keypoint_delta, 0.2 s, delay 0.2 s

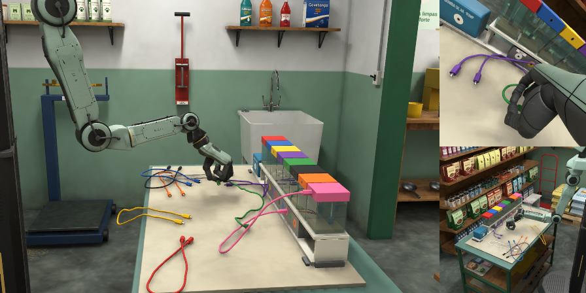R 5 535 1582, -3 100 2, 100 4 -8, 0, tips 23 47 129, 26 63 130, 8 55 73, -14 52 65. Base. Camera 595, 0 24 97, 100 -2 0

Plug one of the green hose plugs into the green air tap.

R519415428501498529492501506t503524484i504479486m500500502r500500501 B500500500
